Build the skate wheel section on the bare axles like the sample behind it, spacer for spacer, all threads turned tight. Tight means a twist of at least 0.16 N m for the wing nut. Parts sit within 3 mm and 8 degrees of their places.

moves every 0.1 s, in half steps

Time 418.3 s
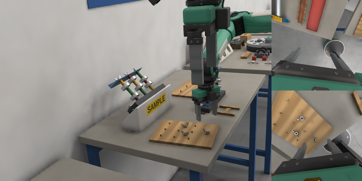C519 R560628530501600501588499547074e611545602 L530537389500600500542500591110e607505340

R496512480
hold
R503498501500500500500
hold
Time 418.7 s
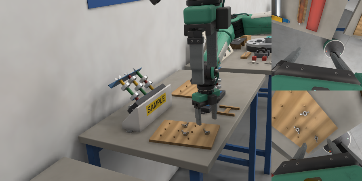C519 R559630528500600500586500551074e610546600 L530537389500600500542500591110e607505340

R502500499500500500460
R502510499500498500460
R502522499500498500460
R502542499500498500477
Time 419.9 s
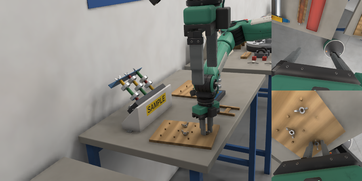C519 R558643527500600500585500553028e609554597 L530537389500600500542500591110e607505340

R502498499500500500472
hold
hold
R504498501
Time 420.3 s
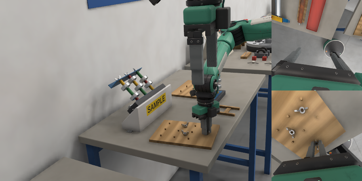C519 R558643527500600500585500553015e609554597 L530537389500600500542500591110e607505340

R504496501
R503482501
R503462503501496502500
R507436515501480502500
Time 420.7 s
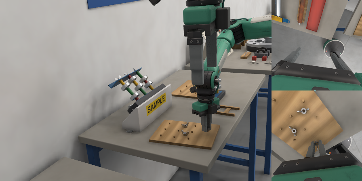C519 R559638528500600500583500556015e609552598 L530537389500600500542500591110e607505340

R512418532500458500500
R519416561499430498500
R529426585499408498500
R533434597498400501500
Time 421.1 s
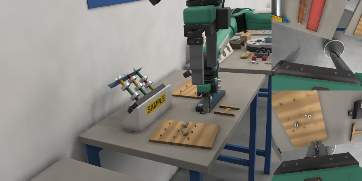C519 R563622541500600500542500591015e616541609 L530537389500600500542500591110e607505340

R534436601500398500500e569452566
R534436601500398500500e574454563
R533434599500398500500e577462558
R531434599500396500500
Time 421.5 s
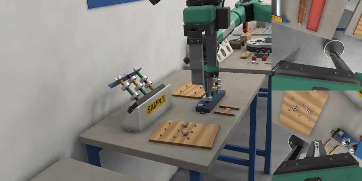C519 R569608562500600500469500595015e633532623 L530537389500600500542500591110e607505340

R534440601502398499500
R535448604500398500500
R536460608500398500500
R537478612500396500500e582494533
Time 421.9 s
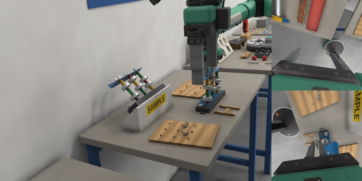C519 R576598585500600500413500549015e652529634 L530537389500600500542500591110e607505340

R536492614500396500500
R537500616502396499500
R537504616503396501500
R539506618501396502500
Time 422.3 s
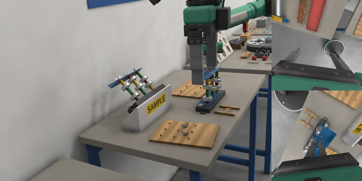C519 R583598606500600500401500484015e669530640 L530537389500600500542500591110e607506340

R538504616500398500500e562506512
R537504610502398499500
R532502603502400499500
R527502578500418500500
